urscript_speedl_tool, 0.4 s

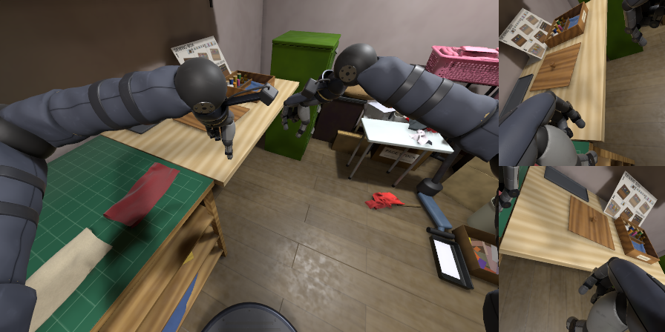R 130 301 456, 0 100 0, -61 0 80, 21, tips 15 22 124, 15 72 125, 6 44 75, -10 40 66, -22 39 59. L -52 298 364, 5 100 -3, 7 -3 -100, 22, tips 15 -21 124, 15 -72 125, 7 -43 74, -10 -40 66, -21 -39 59. Base. Head 0 45. Camera 1303, 0 71 71, 100 0 0

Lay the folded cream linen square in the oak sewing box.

speedl(in_tool([0.000, 0.000, 0.000, 0.00, 0.00, 0.00]), a=5) # right
rq_move(199) # right
set_thumb([0.000, 0.000, 0.000]) # right
set_index([0.000, 0.000, 0.000]) # right
set_middle([0.000, 0.000, 0.000]) # right
set_ring([0.000, 0.000, 0.000]) # right
set_little([0.000, 0.000, 0.000]) # right
speedl(in_tool([0.000, 0.000, 0.000, 0.00, 0.00, 0.00]), a=5) # left
rq_move(198) # left
set_thumb([0.000, 0.000, 0.000]) # left
set_index([0.000, 0.000, 0.000]) # left
set_middle([0.000, 0.000, 0.000]) # left
set_ring([0.000, 0.000, 0.000]) # left
set_little([0.000, 0.000, 0.000]) # left
set_base([0.000, 0.000, 0.633])
set_head([0.00, 0.00])
